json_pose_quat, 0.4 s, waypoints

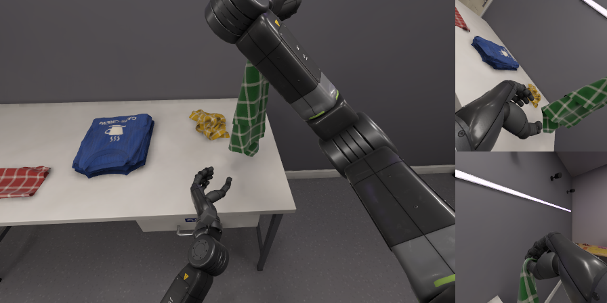R 628 -122 1387, 85 -8 -53, 28 -77 57, 0, tips 15 44 122, 21 55 125, 4 55 124, -13 51 122, -28 53 109. L 459 1 1000, 82 -57 -9, -57 -82 0, 48, tips 15 -15 124, 21 -78 125, 4 -78 125, -13 -79 122, -27 -81 109. Base. Head -3 45. Camera 73 -5 1484, 71 -4 -70, -5 -100 0
{"right": {"position": [0.628, -0.122, 1.387], "rotation": [0.197, 0.829, 0.276, 0.446], "gripper": 0.000, "thumb": [0.015, 0.044, 0.122], "index": [0.021, 0.055, 0.125], "middle": [0.004, 0.055, 0.124], "ring": [-0.013, 0.051, 0.122], "little": [-0.028, 0.053, 0.109]}, "left": {"position": [0.459, 0.001, 1.000], "rotation": [0.202, 0.703, -0.223, 0.645], "gripper": 0.048, "thumb": [0.015, -0.015, 0.124], "index": [0.021, -0.078, 0.125], "middle": [0.004, -0.078, 0.125], "ring": [-0.013, -0.079, 0.122], "little": [-0.027, -0.081, 0.109]}, "base": [0.000, 0.000, 0.000], "head": [-0.051, 0.780]}

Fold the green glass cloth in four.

{"right": {"position": [0.628, -0.121, 1.387], "thumb": [0.016, 0.054, 0.118], "index": [0.020, 0.047, 0.122], "middle": [0.004, 0.053, 0.123]}, "left": {"position": [0.460, 0.003, 0.999], "rotation": [0.206, 0.704, -0.225, 0.641], "gripper": 0.049, "index": [0.021, -0.079, 0.125], "ring": [-0.013, -0.080, 0.121]}}
